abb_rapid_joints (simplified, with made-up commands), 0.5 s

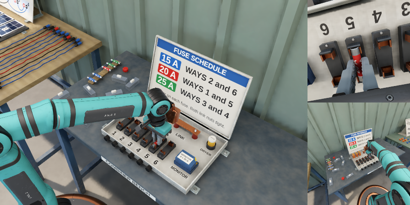R joints 43 -10 117 0 73 -23, 411 -328 38, 1 -1 -100, 34 94 -1, 13. Camera -330 -598 1032, 67 26 -70, 35 -94 -1
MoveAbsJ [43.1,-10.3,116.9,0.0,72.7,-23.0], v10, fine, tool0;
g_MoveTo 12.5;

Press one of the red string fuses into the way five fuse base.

MoveAbsJ [43.1,-10.2,116.7,-0.1,73.4,-22.9], v10, fine, tool0;
g_MoveTo 26.4;
